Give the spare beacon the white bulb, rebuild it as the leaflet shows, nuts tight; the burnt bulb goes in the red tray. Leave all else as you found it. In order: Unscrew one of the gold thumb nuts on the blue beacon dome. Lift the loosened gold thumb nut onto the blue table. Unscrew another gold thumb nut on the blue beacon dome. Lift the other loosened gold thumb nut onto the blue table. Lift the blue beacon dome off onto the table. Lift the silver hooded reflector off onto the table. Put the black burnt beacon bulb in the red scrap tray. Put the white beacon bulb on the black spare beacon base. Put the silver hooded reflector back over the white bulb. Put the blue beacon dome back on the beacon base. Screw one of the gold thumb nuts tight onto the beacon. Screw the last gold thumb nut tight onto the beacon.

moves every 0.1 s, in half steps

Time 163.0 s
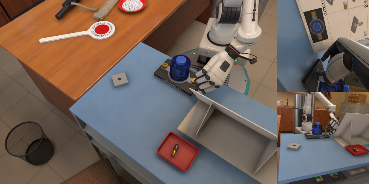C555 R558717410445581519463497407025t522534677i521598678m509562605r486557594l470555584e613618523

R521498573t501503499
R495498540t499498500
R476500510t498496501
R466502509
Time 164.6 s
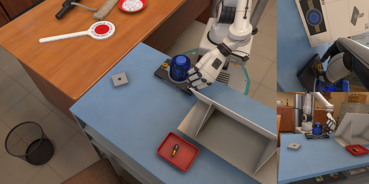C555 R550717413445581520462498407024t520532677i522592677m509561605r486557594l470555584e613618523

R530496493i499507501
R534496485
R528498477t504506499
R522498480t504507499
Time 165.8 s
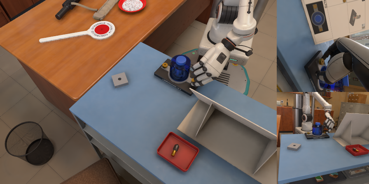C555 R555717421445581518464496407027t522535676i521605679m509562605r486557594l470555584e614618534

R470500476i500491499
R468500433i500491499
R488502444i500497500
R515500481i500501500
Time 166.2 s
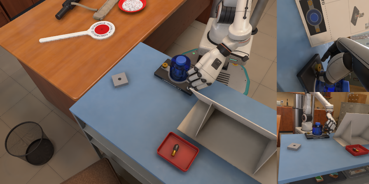C555 R550718413445581520463498407027t519531677i521597678m509561605r486557594l470555584e613618523

R530496492t502504500
R534496485t504505500
R529496478t504507500i500501500
R524498481t504508499
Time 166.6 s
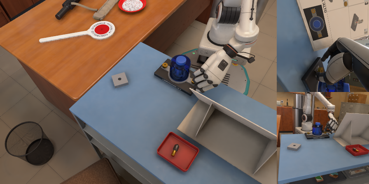C555 R556717411445581519463497407029t521530677i521598678m509561605r486557594l470555584e613618522

R527498526t503509499
R528498572t501505499
R508498561t499499500
R483500523t498497500
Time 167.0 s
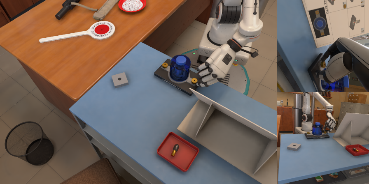C555 R561717419444581518463496407021t523538676i522599678m509562605r486557594l470555584e614618532

R470502507
R466502515t499498500
R468502524i499496500
R473500522
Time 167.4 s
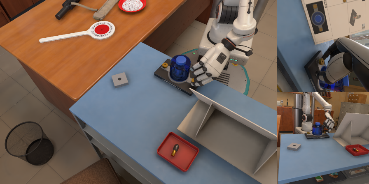C555 R555717421445581518464496407028t521534676i521605679m509562605r486557594l470555584e614618534

R470500476i500491499
R468500433i500491499
R488502444i500497499
R514500480i500501500
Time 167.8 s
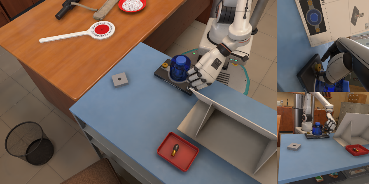C555 R550718413445581520463498407027t520531677i521596678m509561605r486557594l470555584e613618523

R530496492t502504500
R535496487t504505500
R529498478t504507499i500501500
R524498481t504508499
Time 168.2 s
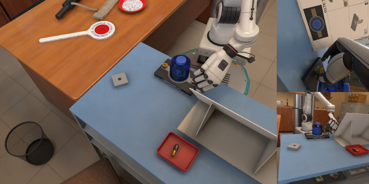C555 R556717412445581519463497407029t520529677i521598678m509561605r486557594l470555584e613618522

R526498525t503508499
R528498572
R508498561t499499500
R483498523t498497500
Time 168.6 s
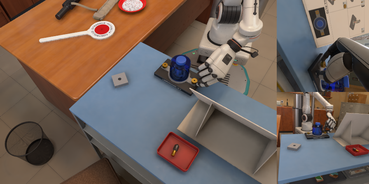C555 R561717420444581518464495407022t523537676i522599678m509562605r486557594l470555584e614618532

R470500507
R466502515i499499500
R469502526
R479502530i499493499
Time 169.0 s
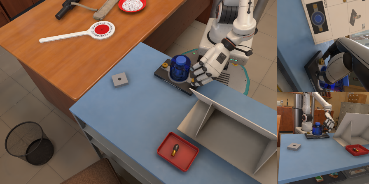C555 R556717421445581518464496407027t521534676i521604679m509562605r486557594l470555584e614618534

R489500523i500491499
R497500511i501490499
Ri501489499
hold
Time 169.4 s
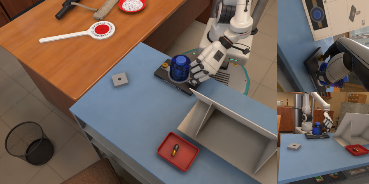C555 R553717424445581519463496407027t521534676i520604679m509561605r486557594l470555584e615618536

Ri502488498
R494502483i502488498
R477502441i502487498
R478502428
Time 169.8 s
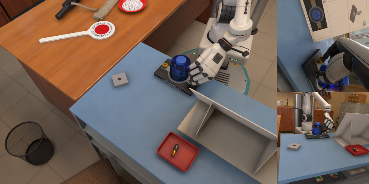C555 R551717419445581519463496407022t521534676i522593677m509561605r486557594l470555584e614618529

R501500459i500502500
R522498488i499506501
R531496491i499507501
R532498484t503505500
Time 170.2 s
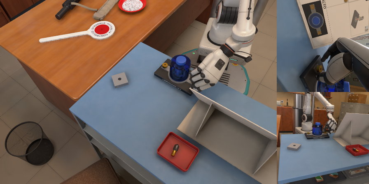C555 R554717413445581519463497407028t519529677i522596678m509562605r486557594l470555584e613618524

R527498476t504507500
R523498497t504508499
R529498548t502508499
R524498573t500502500
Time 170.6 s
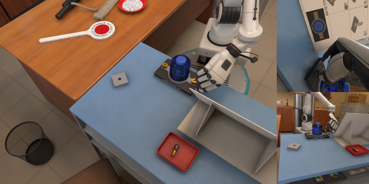C555 R560717414445581519463497407022t523537676i521598678m509562605r486557594l470555584e613618526

R498498545t499498500
R476500513
R466502509t499498500
R466502520
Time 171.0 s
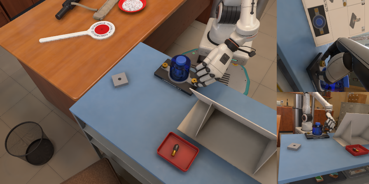C555 R558717420444581518464496407026t522535676i522603678m509562605r486557594l470555584e614618532

R472502529
R473502507i500492499
R467500454i500490499
R472500431i500492499
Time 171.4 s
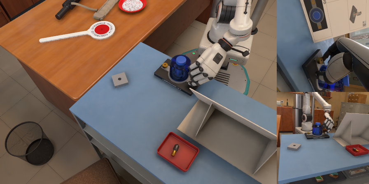C555 R552717421445581519463496407025t522534677i521600678m509561605r486557594l470555584e614618529

R499502460i500499500
R522498488i500501500
R531496491i500502500
R532496484t503505499
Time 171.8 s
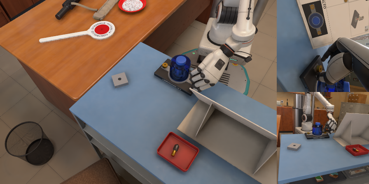C555 R553718413445581519463497407029t519530677i521598678m509561605r486557594l470555584e613618524

R527498476t503507499
R524498495t503508499
R530498549t502508499
R522498575t500502500
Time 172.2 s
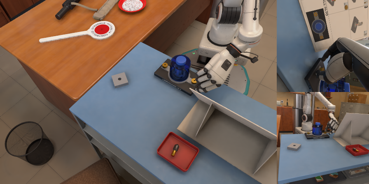C555 R559717412445581519463497407023t522536676i522598678m509562605r486557594l470555584e613618527

R496498544t499498500
R476500513
R466502509t499498500
R466502520i499498500
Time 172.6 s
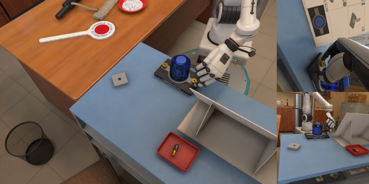C555 R558717420444581518464496407026t522535676i522603678m509562605r486557594l470555584e614618533

R472502529i499495500
R478502512i500491499
R475500465i501489499
R482500441i501491499
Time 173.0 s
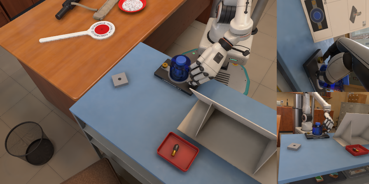C555 R552717420445581519463496407024t521535676i521598678m509561605r486557594l470555584e614618530

R502500455i500498500
R521498476i500502500
R527498481
R524498478
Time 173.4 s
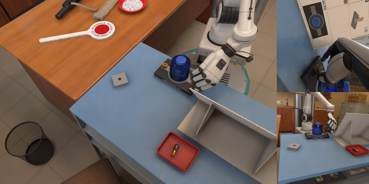C555 R554717413445581520463497407028t520530677i522597678m509561605r486557594l470555584e613618523

R518498476t502505500
R515498496t502506500
R519500541t501507499
R512498565t500503500
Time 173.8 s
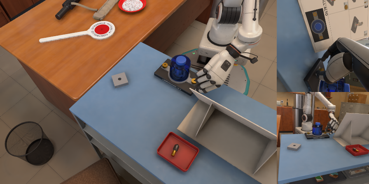C555 R559718413445581519463497407023t522536677i522598678m509562605r486557594l470555584e613618525

R496498550t500499500
R481500526
R472502520
R472502523i499496500
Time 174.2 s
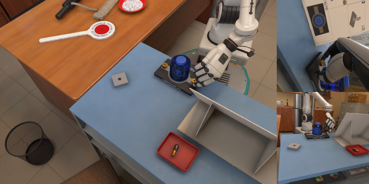C555 R557717420444581518464496407027t522535677i522604679m509562605r486557594l470555584e614618533

R479500527t500499500
R489500523i500491499
R496500513i501489498
Ri501488498
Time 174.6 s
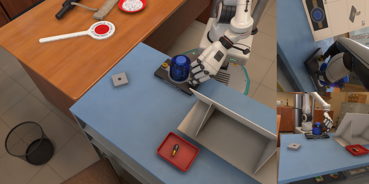C555 R554717424445581518463496407028t522534677i520605679m509561605r486557594l470555584e615618536

Ri502487498
Ri502487498
R501500501i502486498
R493502473
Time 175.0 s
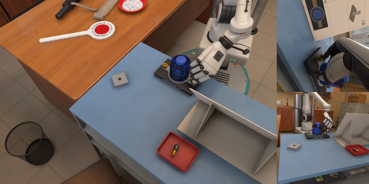C555 R553717424445581519463496407027t522534677i520603678m509561605r486557594l470555584e615618535

R484502442i502486498
R493500441
R512500464i500503500
R524498478i499508501
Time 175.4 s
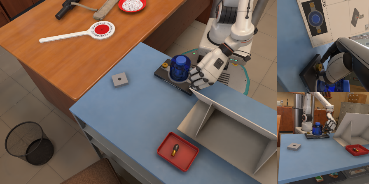C555 R552718414445581520463497407023t520532677i522590677m509561605r486557594l470555584e613618524

R527498481t501503500
R522498477t501505499i499505501
R515498479
R516498513t501506499
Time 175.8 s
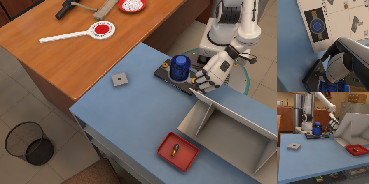C555 R557717409445581519463497407025t522533677i522598678m509562605r486557594l470555584e612618521

R519500558
R507498562t499500500
R488498538
R476500522t500498500
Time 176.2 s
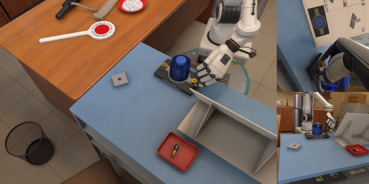C555 R559717419444581518464496407023t522536676i522599678m509562605r486557594l470555584e614618532

R471502522
R475502526t500499500
R482502524501502499500i500492499
R481500490i501490499
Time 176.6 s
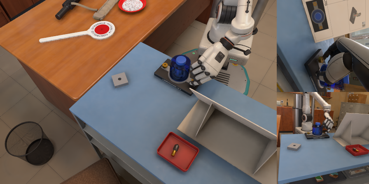C555 R554717423445581518464496407028t521534676i521606679m509562605r486557594l470555584e615618535

R477500449i501488498
R489500442i500493499
R511500466i499500500
R525498480i500503501
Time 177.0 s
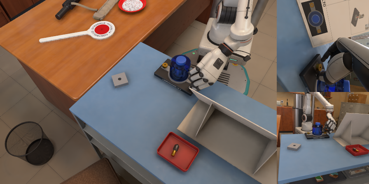C555 R552718414446582520463498407024t521533676i522595677m509561605r486557594l470555584e613618524

R527498481t501502500
R522498477t502505500i500502500
R515498479t502506500
R516498515t501506500
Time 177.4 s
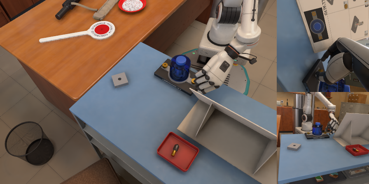C555 R557717410445581519463497407028t521531677i522598678m509562605r486557594l470555584e612618521

R519498558
R507498562t500501500
R488500538t499498500
R476500522
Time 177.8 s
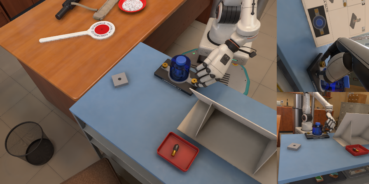C555 R559717419445581518464496407024t522536677i522600678m509562605r486557594l470555584e614618532

R471500522
R475502526i499495500
R479504527
R480502503500498500500i500489499
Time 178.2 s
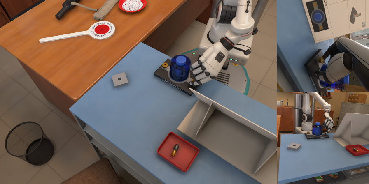C555 R555717422445582518464496407029t521534677i521607679m509562605r486557594l470555584e615618535

R474500475500492500500i501487499
R494500466501488501500i501490499
R524502476501486501500t500502500
R528500488500486500500t500505500i500494500
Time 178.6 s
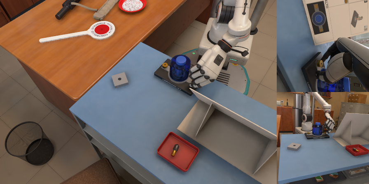C555 R554718417443581515471497404022t521534677i522594678m509561605r486557594l470555584e614618531

R511500497499486499500t500505500
R500500503499490499500t500506500i500495500
Rt500506500i500495500
Rt500505500i500499500
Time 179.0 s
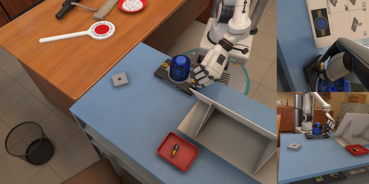C555 R555718417443581510478497402014t521540677i522590678m509561605r486557594l470555584e615618534

Rt500505500
R499500501t500502499i501495499
Rt501511497i502485496m500500497r499500498l500501498
Rt501520494i503477493m500499495r500500496l501500496
Rt502525492i504473491r500500496l501501496
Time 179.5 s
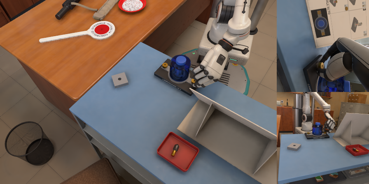C555 R555718417443581510478497402009t521544677i522587678m509561602r486557591l470556581e615618533

Rm500500495r500500496l501501496
Rt502525492m500500495r500500496l501501496
Rr500500496
Rm500500496r500501496l500501497
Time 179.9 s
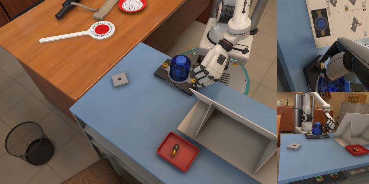C555 R555718416443581510478497402008t521545677i522587678m509561597r486557586l470557577e615618533

R499500501500502500500m500500496r500501496l500501497
R497500500500512500500
R496500499500526500500m500500496r499501496l500501497
R496500499500532500500
